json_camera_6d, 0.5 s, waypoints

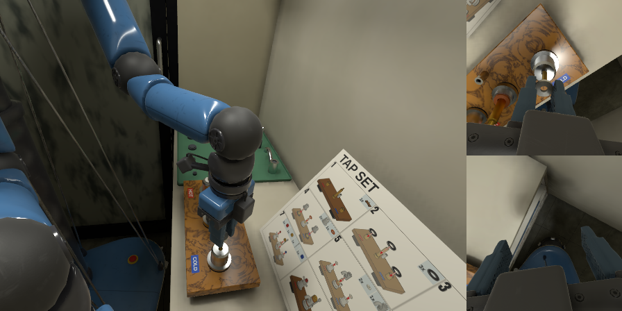R -133 280 239, 8 91 42, -66 36 -66, 94. L -21 152 450, -11 82 56, -62 38 -68, 22. Base. Camera 511, 11 -82 -56
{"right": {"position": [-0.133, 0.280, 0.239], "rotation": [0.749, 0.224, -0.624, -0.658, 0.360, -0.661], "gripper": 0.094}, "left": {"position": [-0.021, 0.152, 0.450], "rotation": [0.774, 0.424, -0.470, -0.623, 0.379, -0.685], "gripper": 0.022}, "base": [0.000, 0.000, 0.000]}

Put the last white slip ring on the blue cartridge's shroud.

{"right": {"position": [-0.133, 0.280, 0.239], "rotation": [0.749, 0.224, -0.623, -0.658, 0.360, -0.661], "gripper": 0.094}, "left": {"position": [-0.024, 0.176, 0.466], "rotation": [0.774, 0.424, -0.470, -0.623, 0.379, -0.685], "gripper": 0.013}, "base": [0.000, 0.000, 0.000]}
